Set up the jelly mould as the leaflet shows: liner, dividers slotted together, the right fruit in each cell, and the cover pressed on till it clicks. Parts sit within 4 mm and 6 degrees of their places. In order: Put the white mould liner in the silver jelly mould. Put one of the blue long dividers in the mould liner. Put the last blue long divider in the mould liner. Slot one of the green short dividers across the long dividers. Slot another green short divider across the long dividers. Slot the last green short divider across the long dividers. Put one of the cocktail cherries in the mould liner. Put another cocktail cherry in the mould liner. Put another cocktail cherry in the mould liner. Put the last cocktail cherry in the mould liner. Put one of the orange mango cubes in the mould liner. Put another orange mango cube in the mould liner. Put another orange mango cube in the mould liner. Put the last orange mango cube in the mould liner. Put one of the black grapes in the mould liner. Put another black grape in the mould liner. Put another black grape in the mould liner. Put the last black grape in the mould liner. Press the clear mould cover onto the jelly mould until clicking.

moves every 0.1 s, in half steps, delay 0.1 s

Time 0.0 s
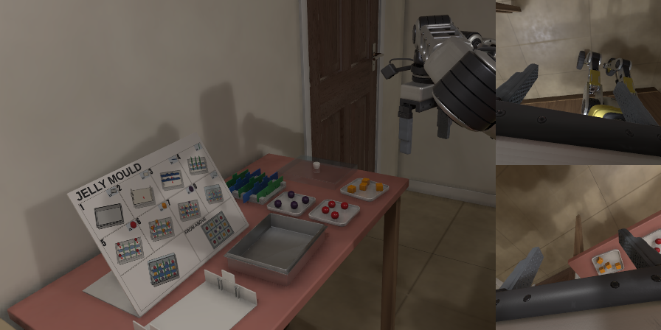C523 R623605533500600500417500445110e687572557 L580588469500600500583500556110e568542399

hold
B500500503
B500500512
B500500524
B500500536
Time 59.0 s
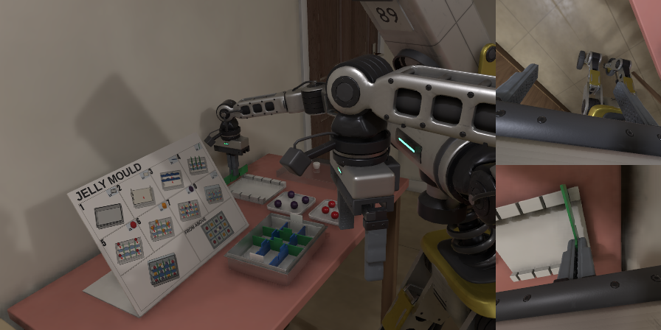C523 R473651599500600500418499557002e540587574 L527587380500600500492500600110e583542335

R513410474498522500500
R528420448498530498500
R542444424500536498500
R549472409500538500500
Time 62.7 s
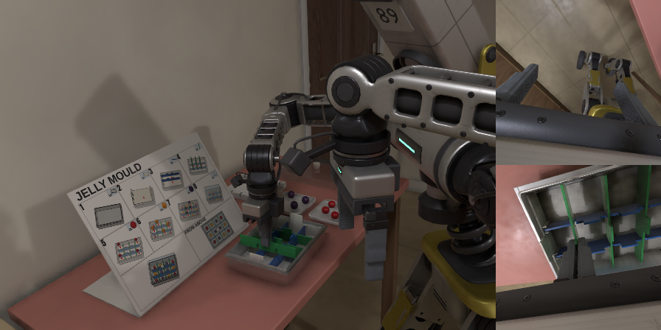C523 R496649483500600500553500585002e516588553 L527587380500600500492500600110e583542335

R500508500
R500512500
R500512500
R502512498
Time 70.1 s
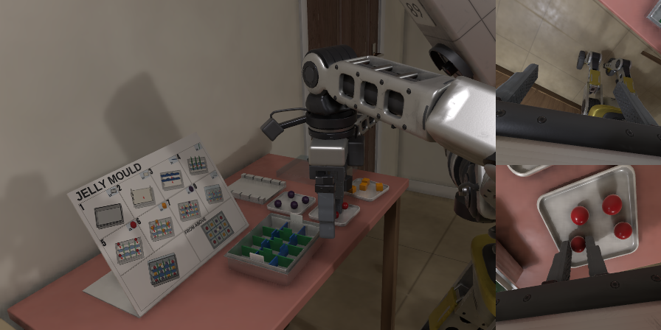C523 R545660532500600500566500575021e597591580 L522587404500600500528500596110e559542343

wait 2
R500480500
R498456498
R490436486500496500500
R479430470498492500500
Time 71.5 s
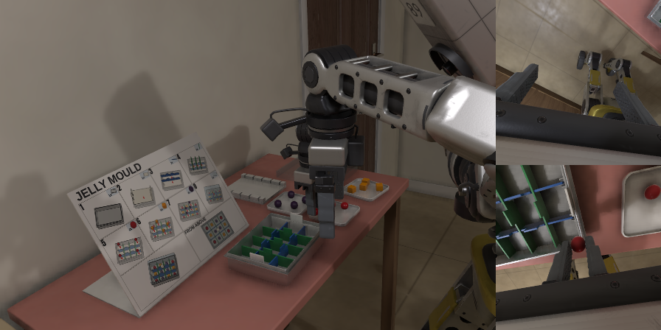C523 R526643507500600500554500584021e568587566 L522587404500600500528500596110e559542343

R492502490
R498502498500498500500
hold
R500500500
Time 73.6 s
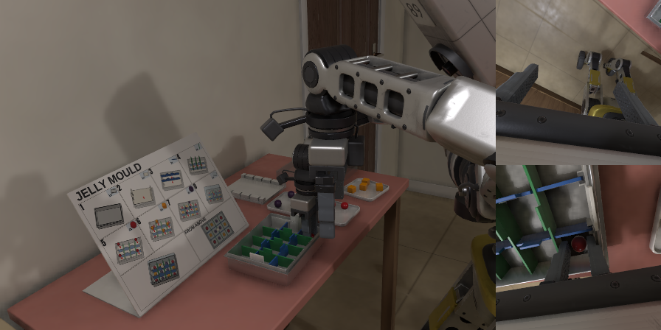C523 R524658504500600500553500585025e565594562 L522587404500600500528500596110e559542343

R500462500
R500438500
R505436515500494500509
R517452544500480500500
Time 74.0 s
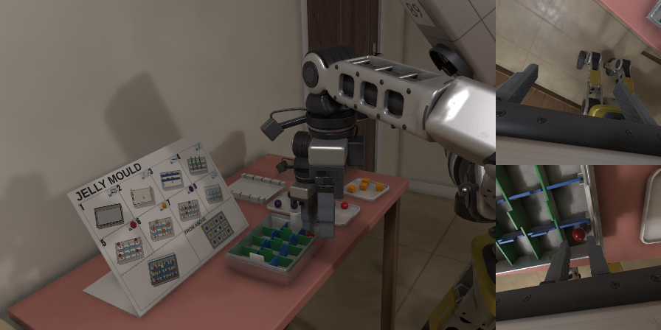C523 R524648504499600500552500585026e565590563 L522587404500600500528500596110e559542343

R527474566500472498500
R530488572500468498500
R530496572500466500500
R529500574500466500500
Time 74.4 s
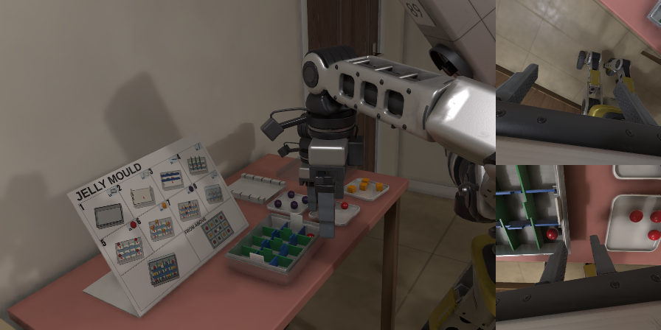C523 R529643518500600500533500594034e575586571 L522587404500600500528500596110e559542343

R531504575500466500500
R532508573500466498500
R527516566500468498500
R523528555500470500500
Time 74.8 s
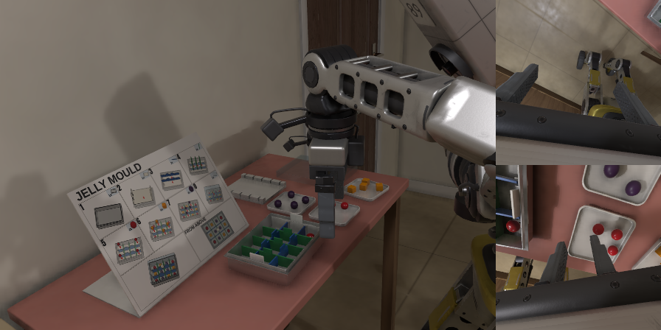C523 R536644534500600500508500600034e590586579 L522587404500600500528500596110e559542343

R517532540500476500500
R509528520500486500500
R503520507
hold
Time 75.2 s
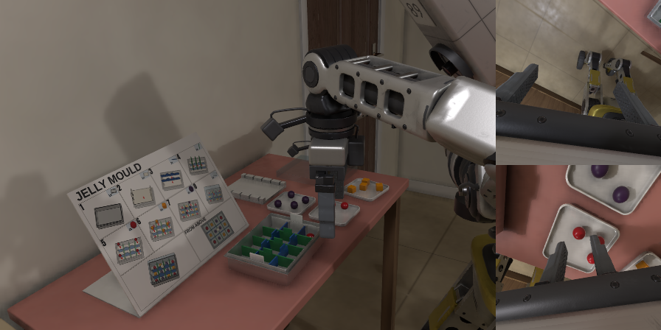C523 R539650541500600499493501600034e599587581 L522587404500600500528500596110e559542343

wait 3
R498500500
hold
R498500500
hold
hold
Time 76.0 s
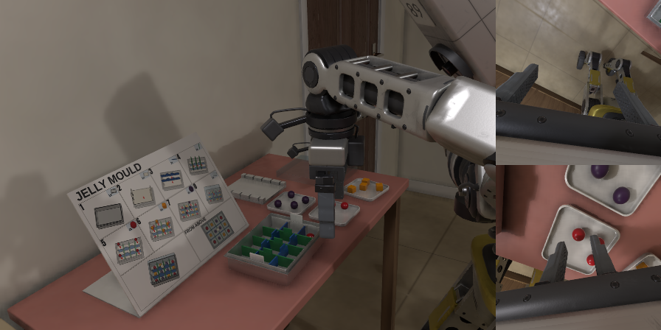C523 R539651541500600499494501600034e599587581 L522587404500600500528500596110e559542343

hold
R502516500502498500500
R502532500e498504500
R502542500e492506497
R500540502
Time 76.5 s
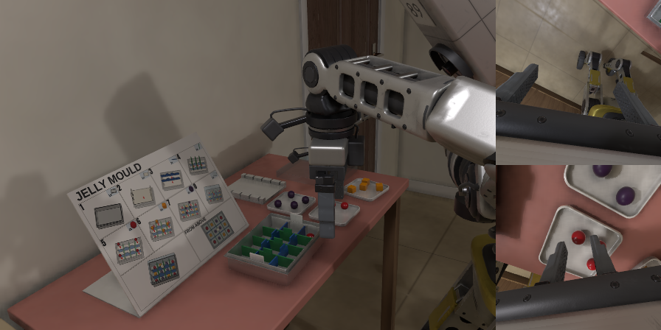C523 R539655541500600500493500600034e598588581 L522587404500600500528500596110e559542343

R502526500
hold
hold
R500498500500500500485
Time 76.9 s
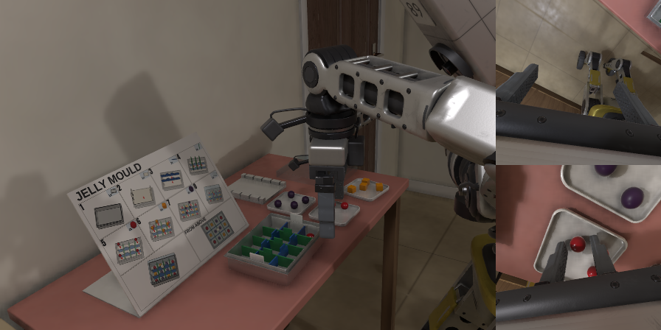C523 R539660541500600500493500600034e598589580 L522587404500600500528500596110e559542343

hold
hold
hold
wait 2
R500480500
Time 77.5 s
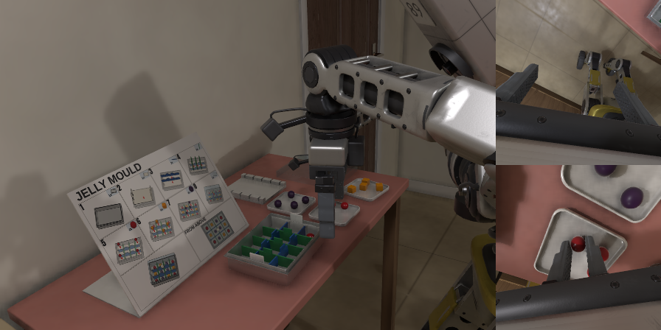C523 R539660541500600500493500600021e598589580 L522587404500600500528500596110e559542343

R496456497500502500500
R485438491500514500500
R471432481500524500500
R451444469500530500500
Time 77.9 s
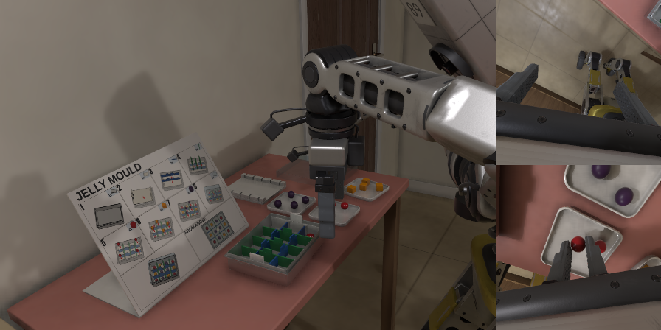C523 R538651540500600500497500600021e597587580 L522587404500600500528500596110e559542343

R434466458500534498500
R427484452500536498500
R425494452500534500500
R423500452500534502500
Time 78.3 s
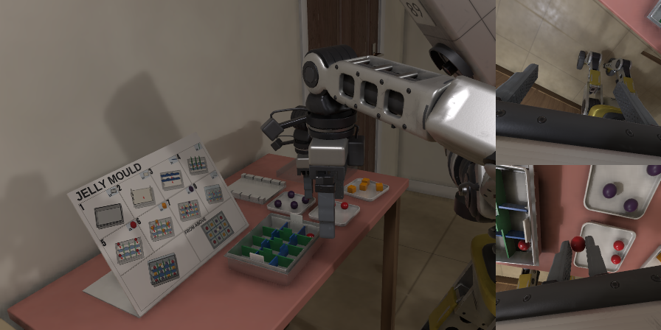C523 R525643532501600500522500598021e582586575 L522587404500600500528500596110e559542343

R423500452500534502500e426496450
R431502455500532500500
R440502461500526500500
R456502472500516502500
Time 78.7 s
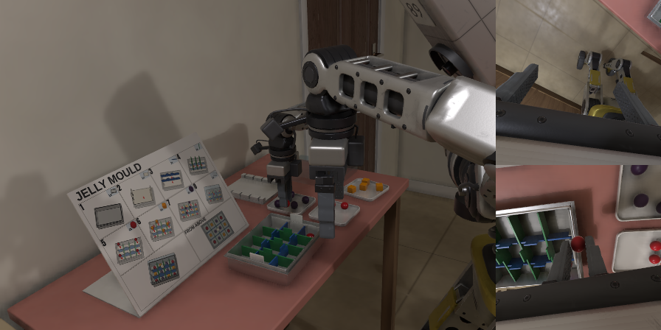C523 R509643521501600500546500589021e566585565 L522588404500600500528500596110e559542343

R473502483502508502500
R487502492
hold
hold
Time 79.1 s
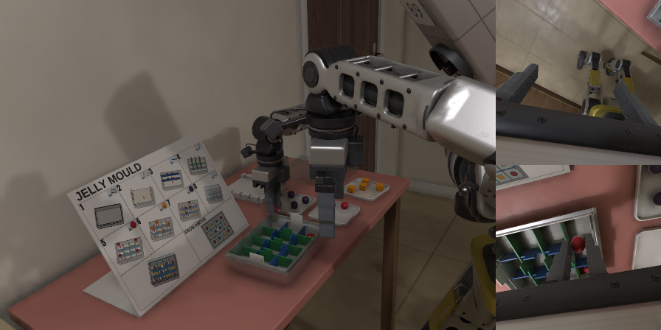C523 R502643517501600501553499585021e560586559 L522587404500600500528500596110e559542343

hold
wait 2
R502502502
hold
R500500500
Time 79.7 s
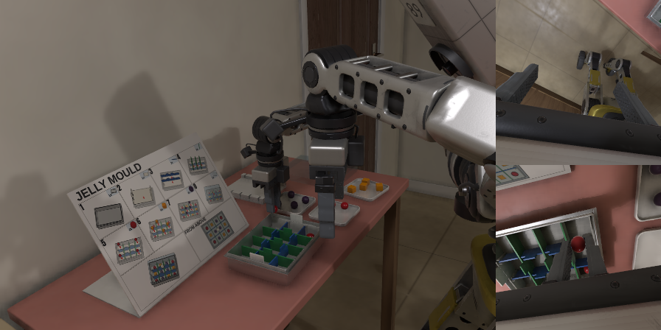C523 R502643517500600501553499585021e560586559 L522587404500600500528500596110e559542343

hold
hold
R500516500498502500500
R500532498
R502546500
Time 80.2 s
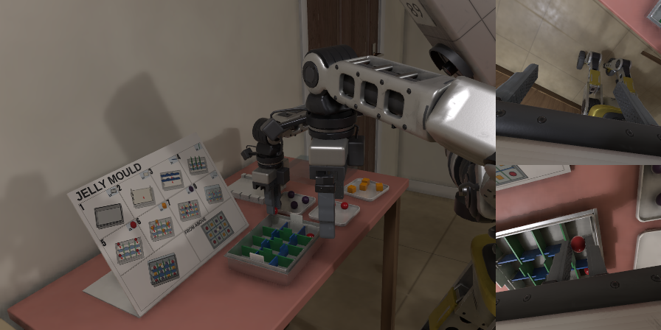C523 R502646517500600500553500585021e561587559 L522587404500600500528500596110e559542343

R500548500500500502500
R500544500
R500534500
R500524500
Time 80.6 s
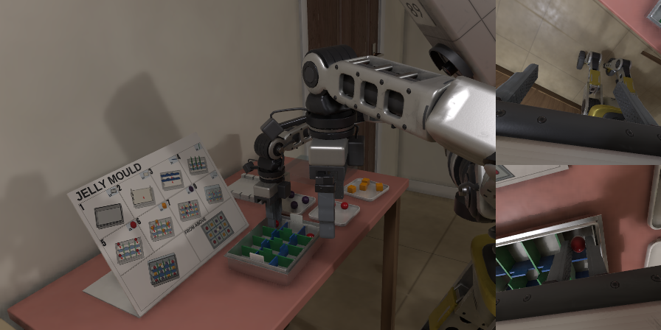C523 R502655517500600500553500585021e561591559 L522587404500600500528500596110e559542343

R500516500
R500508500
hold
hold
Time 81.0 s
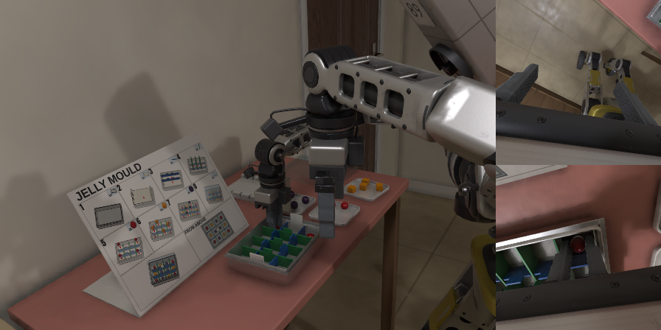C523 R502658517500600500553501585021e561593558 L522587404500600500528500596110e559542343

R500500500500500500504
hold
R500498500
R500488500
R500474500
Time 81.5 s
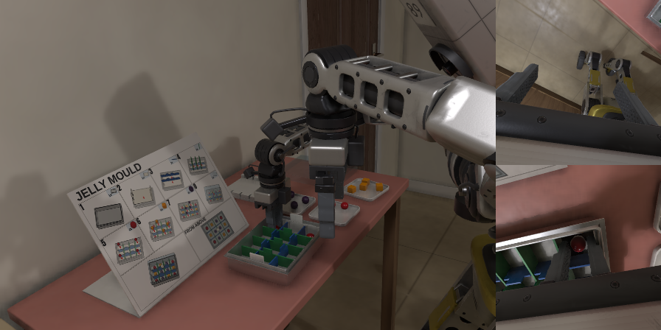C523 R502658517500600500553500585025e561593558 L522587404500600500528500596110e559542343

R500450500
R506432503500500500509
R532442524500498500500
R561462545500496500500
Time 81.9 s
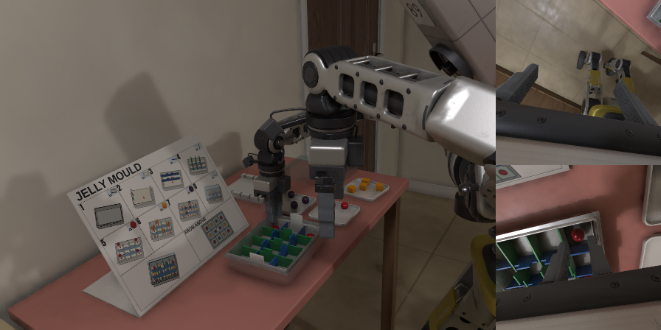C523 R503648517499600500553501585034e561589560 L522587404500600500528500596110e559542343

R577482558500494498500
R582492561500494498500
R584500562500494498500
R584502562500494498500
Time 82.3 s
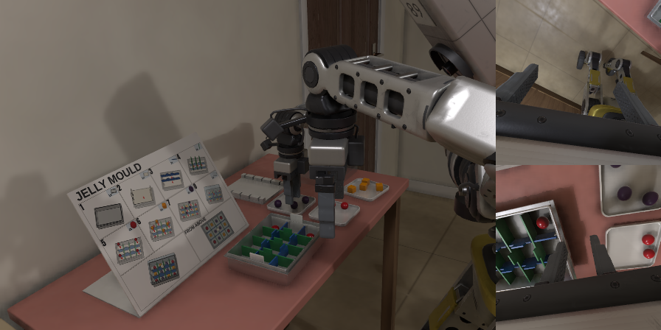C523 R518643529500600500550500586034e576586572 L522587404500600500528500596110e559542343

R584504562500494498500
R581508561500494500500
R572520553500494500500
R559530543500496498500
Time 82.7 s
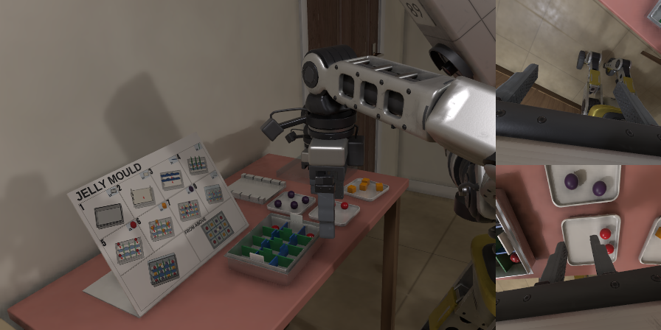C523 R536644542499600500546500589034e597585581 L522587404500600500528500596110e559542343

R538532527
R516528511
R504516503
R500506502500498500500
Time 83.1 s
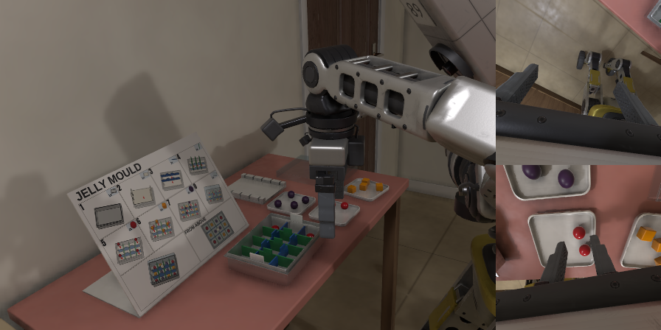C523 R545650548500600500545500590034e608586582 L522587404500600500528500596110e559542343

hold
R500500500500500500500
R500502500
R500516500
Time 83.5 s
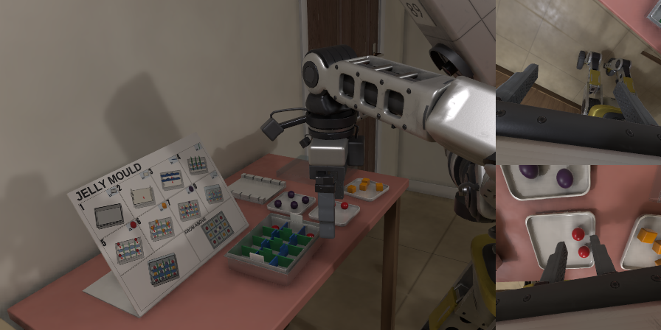C523 R545651549500600500544500590034e608586582 L522587404500600500528500596110e559542343

R500532500
R500540500
R500540500e492504499
R500526500
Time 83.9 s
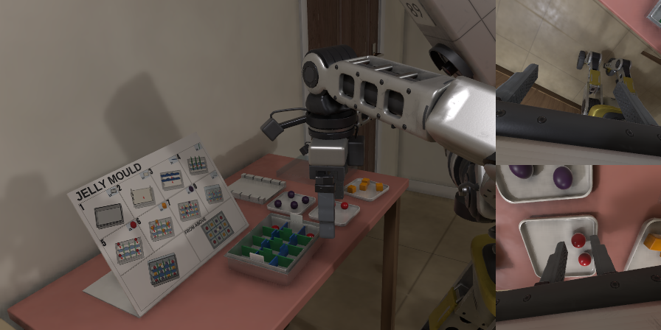C523 R545658549500600500544500590034e607588582 L522587404500600500528500596110e559542343

hold
hold
R502498500500502500485
hold
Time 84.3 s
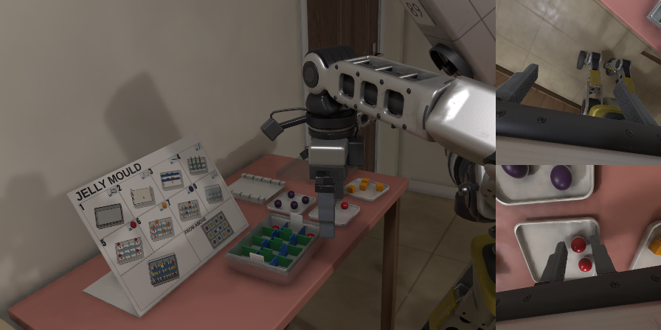C523 R545660549500600500544500590032e606588582 L522587404500600500528500596110e559542343

R500500500
hold
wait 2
R500478498
R499454496
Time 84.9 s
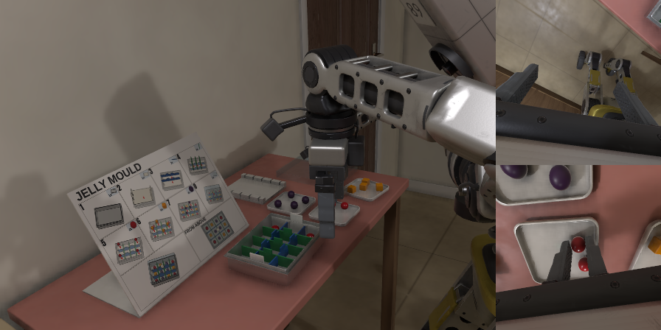C523 R545659549500600500545500589021e607588582 L522587404500600500528500596110e559542343

R489434482
R478428462
R467444437500502500500
R456468417500504500500
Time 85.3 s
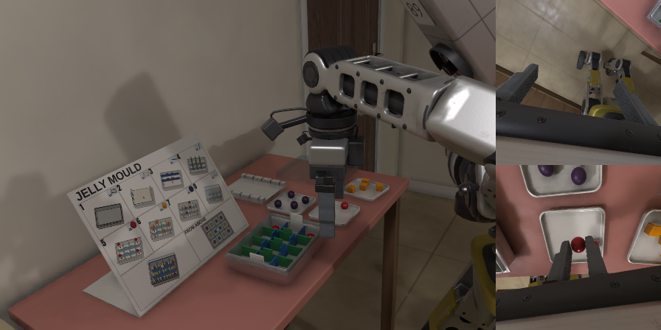C523 R542645543500600500545500589021e604585582 L522587404500600500528500596110e559542343

R451486408e403498473
R450496406498504500500
R450500406
R450500406500504500500
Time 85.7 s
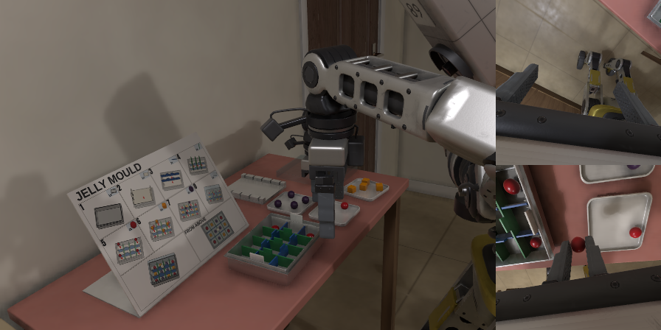C523 R531643523500600500548500588021e584585576 L522587404500600500528500596110e559542343

R450500406
R450500406500502500500
R450500406500504502500
R450500406
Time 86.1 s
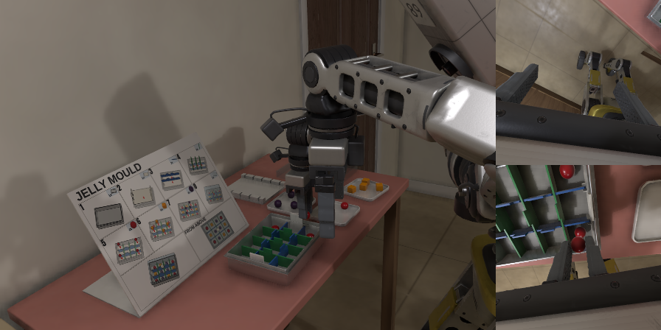C523 R520643502501600500550499587021e564587563 L522587404500600500528500596110e559542343

R452500406500502502500
R451500408498502500500
R452500414498504500500
R459502424
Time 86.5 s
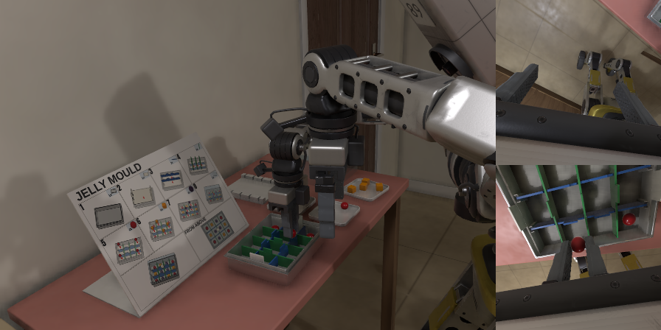C523 R509643482501600500552500586021e550588545 L522587404500600500528500596110e559542343

R471502444
R482502466500500502500
R490502486
hold
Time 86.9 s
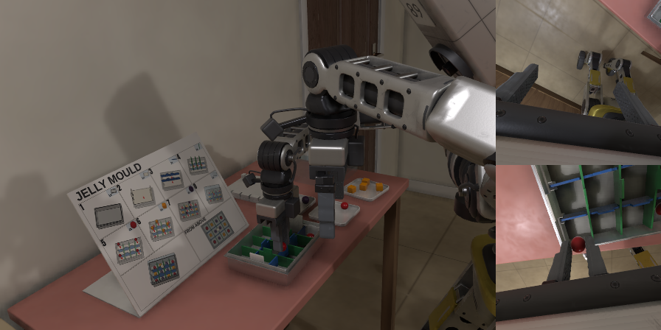C523 R504643471500600500553500585021e544588531 L522587404500600500528500596110e559542343

hold
R500518502
R498536502
R498548502
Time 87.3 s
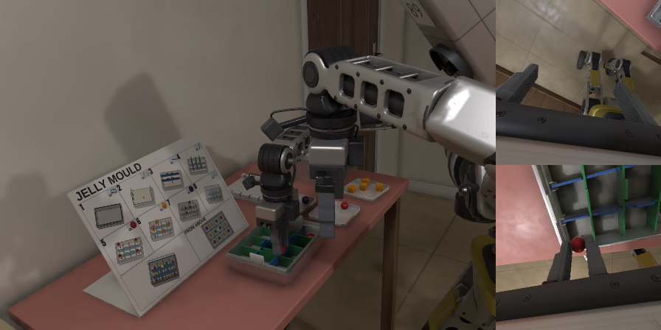C523 R504646471500600500552500585021e544589531 L522587404500600500528500596110e559542343

R500550500
R500542500
R500532500
R500522500
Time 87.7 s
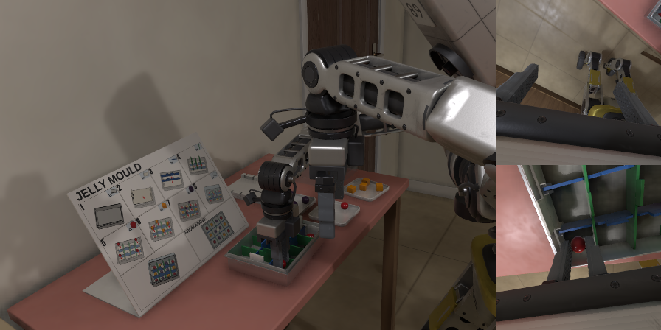C523 R503655471500600500553500585021e545594530 L522587404500600500528500596110e559542343

R500516500
R500510500
hold
hold
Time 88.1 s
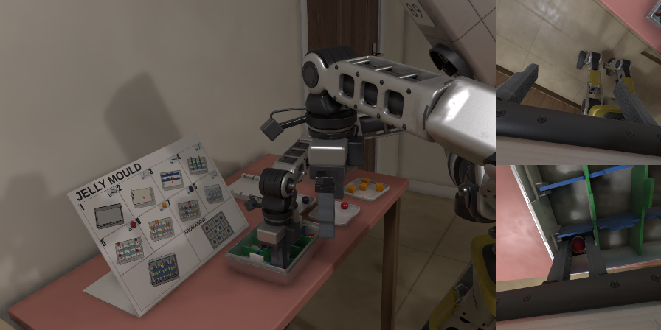C523 R503659471500600500552500585021e545595530 L522587404500600500528500596110e559542343

hold
R500498500500502500504
hold
hold
hold
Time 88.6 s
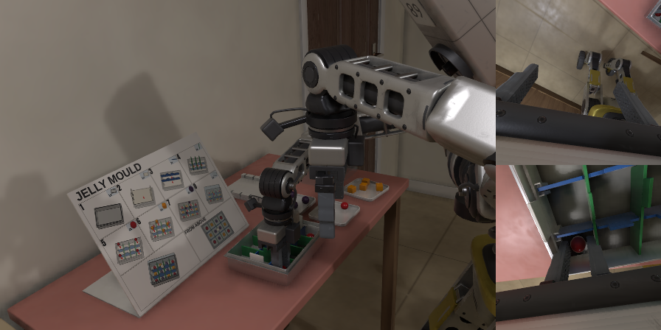C523 R503658471500600500553500585025e545595530 L522587404500600500528500596110e559542343

R500494500
R500482500
R500462500
R500438500
R513434519500498500509
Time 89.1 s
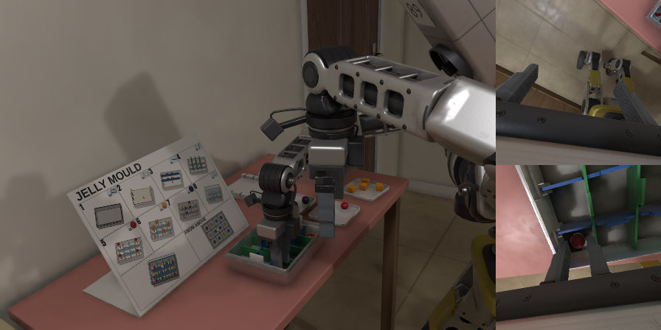C523 R503654471500600500553500585025e545593530 L522587404500600500528500596110e559542343

R534452551
R552474574500498500500
R558488586
R559496588500496498500e554492587
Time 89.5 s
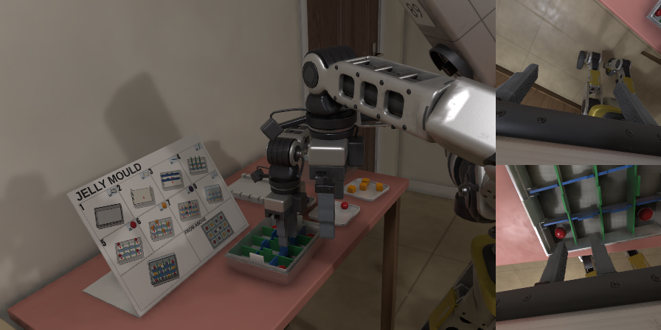C523 R510643481499600500552501585034e549588542 L522587404500600500528500596110e559542343

R561500588500496498500e562492584
R561502588500496498500e569492581
R561504588
R561500588500496498500
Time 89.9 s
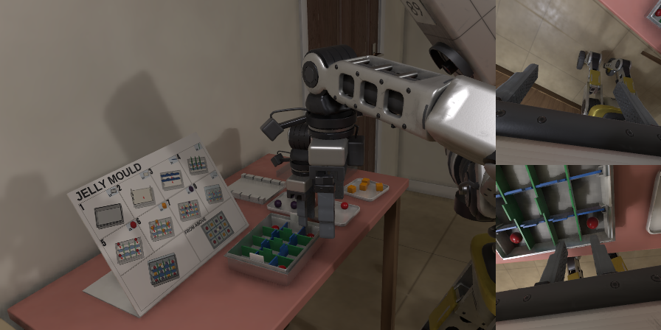C523 R523643500499600500550501587034e562586561 L522588404500600500528500596110e559542343

R559500588
R559502588502496500500
R559500588
R562502586500496498500
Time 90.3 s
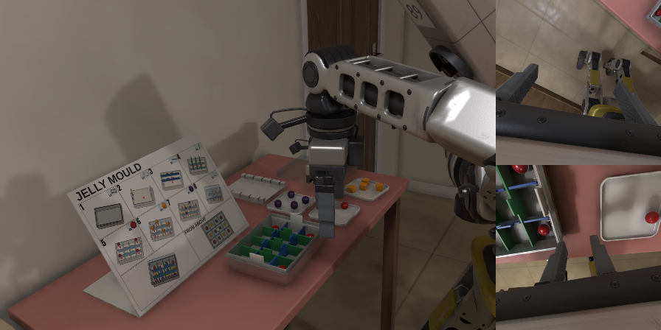C523 R536643519499600500548500588034e582586575 L522587404500600500528500596110e559542343

R562504586
R557512581500498498500
R548526572500498500500
R535534553500498500500
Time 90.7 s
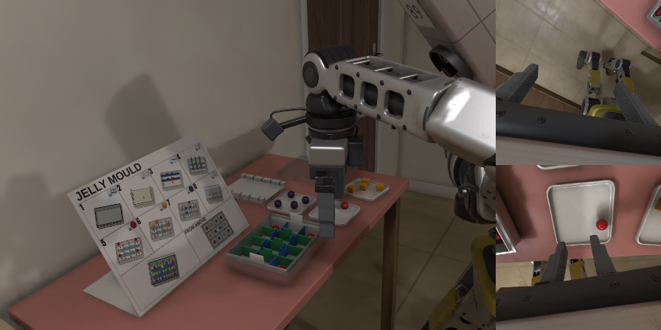C523 R549644538500600500546500589034e606585582 L522587404500600500528500596110e559542343

R517532527
R506522509
R502510502
hold
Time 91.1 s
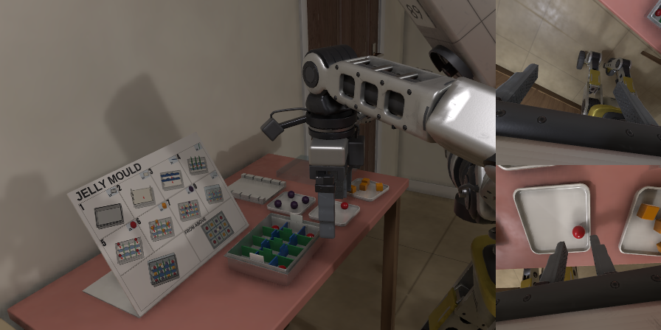C523 R554650545499600500545501589034e615585583 L522587404500600500528500596110e559542343

hold
R496518501502498498500e488500500
R496536501e484502499
R496542501500498500500
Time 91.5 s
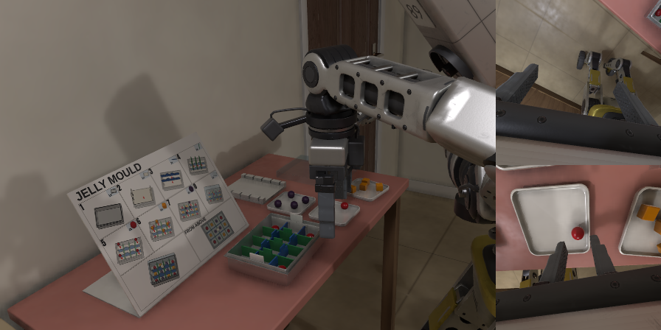C523 R554652545500600500545500590034e614585583 L522587404500600500528500596110e559542343

R500540502
R502524500
hold
hold
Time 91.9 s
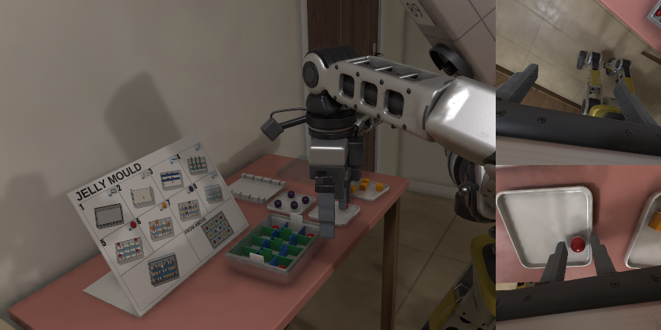C523 R553660545500600500544500590034e612587583 L522587404500600500528500596110e559542343

R500500500500500500486
hold
hold
hold
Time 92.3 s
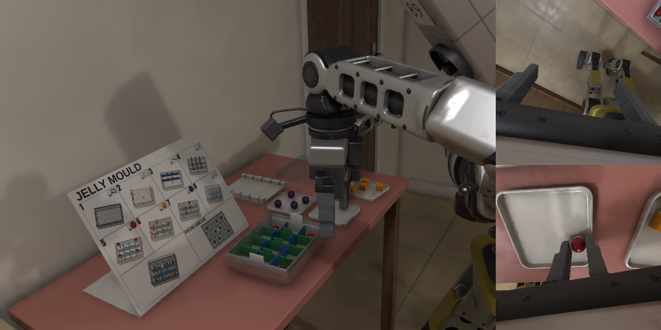C523 R553660545500600500544500590022e612587583 L522587404500600500528500596110e559542343

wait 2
R500478500
R496454497
R480434484
R463426469500502500500
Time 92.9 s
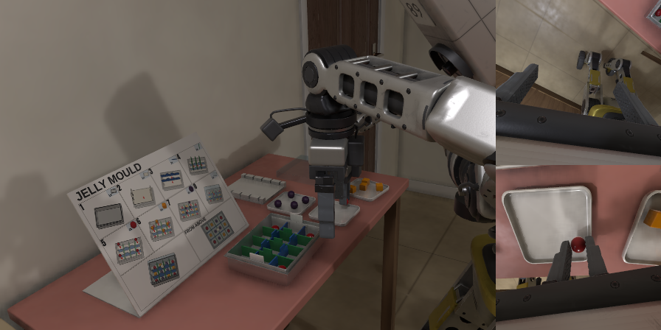C523 R553655545500600500544500590022e613586583 L522587404500600500528500596110e559542343

R440444449500504500500
R422470435500504498500
R415490428500504498500e380500468
R413498428500504500500
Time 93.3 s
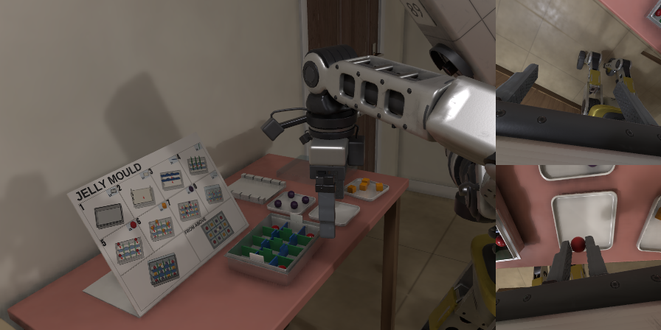C523 R541643535500600501546499589022e597585580 L522587404500600500528500596110e559542343

R413500428500504502500
R413500428
R413500428500504502500
R413500428
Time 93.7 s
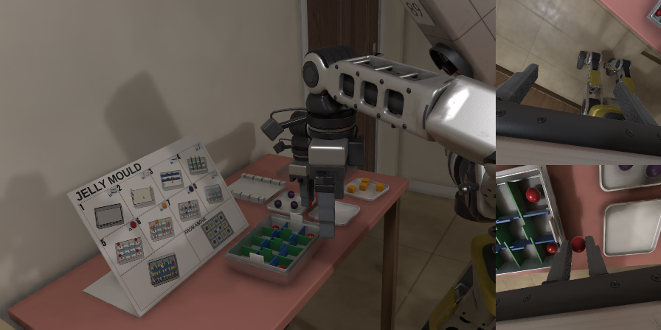C523 R522643519501600501548499588022e573586570 L522587404500600500528500596110e559542343

R413500428500504502500
R413502428
R413502428500504502500
R413502430500504502500
